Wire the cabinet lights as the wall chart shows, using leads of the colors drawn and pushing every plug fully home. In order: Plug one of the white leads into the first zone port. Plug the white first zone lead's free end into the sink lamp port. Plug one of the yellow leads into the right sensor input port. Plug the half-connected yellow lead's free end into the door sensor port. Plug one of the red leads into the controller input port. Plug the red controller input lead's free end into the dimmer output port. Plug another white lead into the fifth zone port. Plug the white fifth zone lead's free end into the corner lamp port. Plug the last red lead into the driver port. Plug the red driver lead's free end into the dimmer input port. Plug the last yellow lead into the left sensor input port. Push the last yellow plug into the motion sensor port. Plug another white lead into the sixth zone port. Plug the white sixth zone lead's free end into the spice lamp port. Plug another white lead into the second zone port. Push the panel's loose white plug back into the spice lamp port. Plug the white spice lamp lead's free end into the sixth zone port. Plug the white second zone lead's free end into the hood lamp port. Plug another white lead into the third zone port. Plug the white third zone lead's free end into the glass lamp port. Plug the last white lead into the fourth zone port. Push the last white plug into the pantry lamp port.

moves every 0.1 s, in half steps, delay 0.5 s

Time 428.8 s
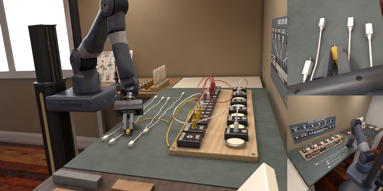C513 R477581489497560420400501505012e468464547

R536464461527522476500
R536470461527524476500
R537470457530526473500
R541470452533528471500
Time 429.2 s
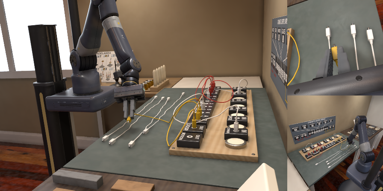C513 R482567483496575434404515523012e457452554

R544470452535528470500
R546470455535528467500
R546470455535528467500
R546468455533528468500
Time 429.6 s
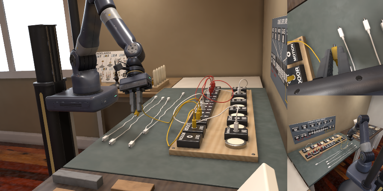C513 R490560474501588452414525545012e453451552

R549468456535530467500
R552470456535530467500
R556478455535530470500
R560486457533530468500
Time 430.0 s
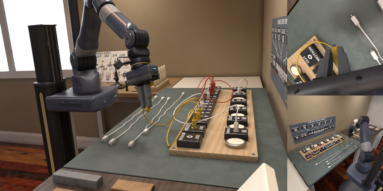C513 R499555465512595472430529566012e453457543

R559512465533530468500
R552542476533528468500
R544564488532526469500
R532570498527524473500
